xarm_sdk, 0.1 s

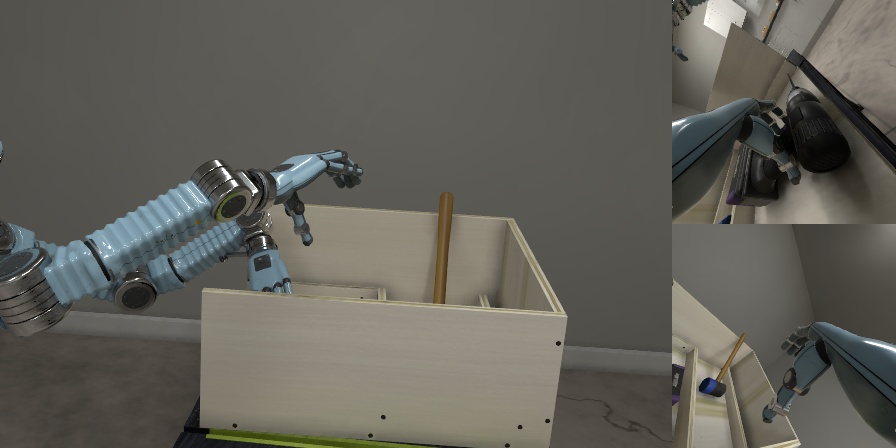R 790 7 385, 50 32 -81, 39 75 54, 108, tips 16 23 126, 25 156 127, 6 155 128, -11 156 123, -28 155 104. L 693 261 57, 35 4 -94, -12 99 0, 87, tips 16 -40 127, 35 -146 127, 6 -142 127, -11 -142 122, -28 -145 106. Camera 847 -1378 766, -3 96 -28, 100 4 6
right.set_servo_cartesian([789.7, 7.3, 385.3, 146.3, 14.4, 143.3])
right.set_gripper_position(850)
right.move_thumb(16.3, 23.0, 126.5)
right.move_index(24.9, 155.6, 127.1)
right.move_middle(5.9, 155.0, 127.8)
right.move_ring(-11.1, 155.9, 122.7)
right.move_little(-27.8, 154.5, 104.2)
left.set_servo_cartesian([693.4, 261.3, 56.9, -179.7, 20.6, -173.1])
left.set_gripper_position(688)
left.move_thumb(16.1, -40.0, 127.3)
left.move_index(34.5, -146.0, 126.6)
left.move_middle(6.4, -141.7, 127.3)
left.move_ring(-11.4, -141.9, 122.4)
left.move_little(-28.0, -144.7, 106.0)

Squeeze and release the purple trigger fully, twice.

right.set_servo_cartesian([789.8, 7.0, 384.8, 146.3, 14.3, 143.3])
right.move_thumb(16.1, 22.0, 125.8)
right.move_index(24.8, 155.6, 127.1)
right.move_middle(5.9, 155.6, 127.7)
right.move_ring(-11.0, 155.8, 122.6)
right.move_little(-27.9, 155.9, 103.6)
left.set_servo_cartesian([693.2, 262.3, 57.4, -179.8, 20.7, -173.2])
left.set_gripper_position(722)
left.move_thumb(15.1, -34.0, 126.3)
left.move_index(29.5, -143.1, 127.6)
left.move_middle(6.4, -141.5, 127.3)
left.move_ring(-11.4, -141.7, 122.9)
left.move_little(-27.8, -144.3, 106.4)
